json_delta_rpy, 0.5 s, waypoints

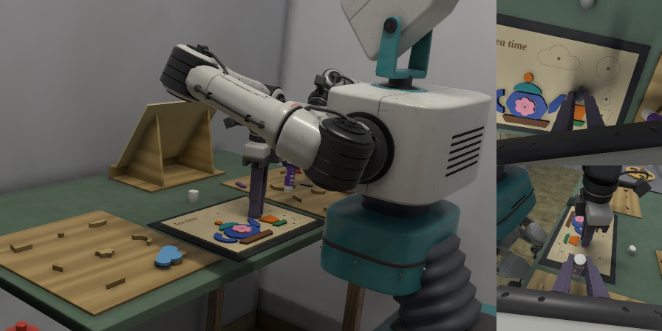R 383 -169 118, -10 72 -69, 99 14 0, 23. L 383 -37 20, 0 0 -100, 33 -94 0, 19. Camera -374 1050 469, 57 -78 -25, -79 -60 9

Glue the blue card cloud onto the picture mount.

{"right": {"position": {"x": 0.0, "y": -0.2, "z": 0.1}, "grip": 0.00}, "left": {"position": {"x": 0.0, "y": -0.1, "z": 1.0}, "rotation": {"roll": 0.5, "pitch": 0.1, "yaw": 0.0}, "grip": 0.26}}
